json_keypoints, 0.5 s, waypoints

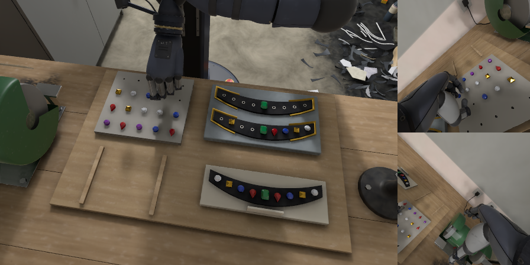R 452 -292 343, 0 0 -100, 100 0 0, 96, tips 15 -12 123, 21 106 124, 4 106 125, -13 107 122, -28 104 102. L 452 -57 64, 5 -1 -100, -99 16 -5, 5, tips 17 -32 107, 18 -62 108, 6 -43 74, -10 -40 66, -22 -39 60. Camera 863 32 585, -50 0 -87, 0 100 0
{"right": {"points": [451.6, -292.2, 462.8, 393.6, -292.3, 342.8, 509.6, -292.3, 342.8], "thumb": [14.9, -12.0, 123.1], "index": [21.1, 105.6, 124.2], "middle": [3.9, 106.3, 125.3], "ring": [-12.6, 106.7, 121.6], "little": [-28.1, 104.4, 102.2]}, "left": {"points": [446.4, -55.4, 183.8, 439.7, -54.5, 63.4, 464.7, -58.6, 64.6], "thumb": [17.2, -32.3, 106.5], "index": [18.2, -61.7, 107.7], "middle": [6.3, -43.4, 73.8], "ring": [-10.3, -40.3, 65.8], "little": [-21.5, -39.0, 59.6]}}

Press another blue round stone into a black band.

{"right": {"points": [451.4, -292.3, 463.0, 393.4, -292.3, 343.0, 509.4, -292.4, 343.0]}, "left": {"points": [432.0, -92.2, 170.7, 425.3, -91.4, 50.3, 450.4, -95.5, 51.5], "thumb": [17.3, -32.2, 106.5], "middle": [6.3, -43.4, 74.0], "ring": [-10.3, -40.4, 65.9], "little": [-21.3, -39.0, 59.7]}}
